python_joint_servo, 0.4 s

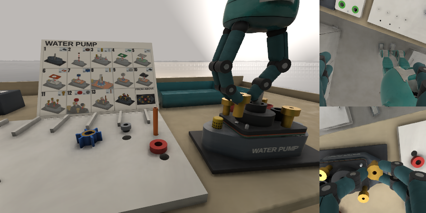R joints 70 86 -40 136 105 -97 4, 312 -263 141, 0 -1 -100, 43 90 -1, 15, tips 0 -16 145, 12 17 146, -12 16 146. L joints 138 85 -82 101 -51 115 -37, 344 275 398, 0 0 -100, 0 -100 0, 126, tips 0 75 145, 12 -74 147, -12 -74 147. Torso joints 472. Base. Head -29 18. Camera 190 -45 186, 83 -45 -31, -48 -88 0
right.servo_j([1.226, 1.503, -0.700, 2.374, 1.827, -1.691, 0.077])
right.gripper.move(0.015)
right.move_thumb(0.000, -0.016, 0.145)
right.move_index(0.012, 0.017, 0.146)
right.move_middle(-0.012, 0.016, 0.146)
left.servo_j([2.414, 1.477, -1.437, 1.756, -0.887, 2.001, -0.640])
left.gripper.move(0.126)
left.move_thumb(0.000, 0.075, 0.145)
left.move_index(0.012, -0.074, 0.147)
left.move_middle(-0.012, -0.074, 0.147)
torso.move(0.472)
base.move(0.000, 0.000, 0.000)
head.move(-0.499, 0.319)

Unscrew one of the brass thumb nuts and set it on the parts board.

right.servo_j([1.327, 1.340, -0.804, 2.385, 1.781, -1.708, 0.926])
right.gripper.move(0.000)
right.move_thumb(0.000, -0.002, 0.139)
right.move_index(0.012, 0.006, 0.142)
right.move_middle(-0.012, 0.006, 0.142)
head.move(-0.496, 0.317)
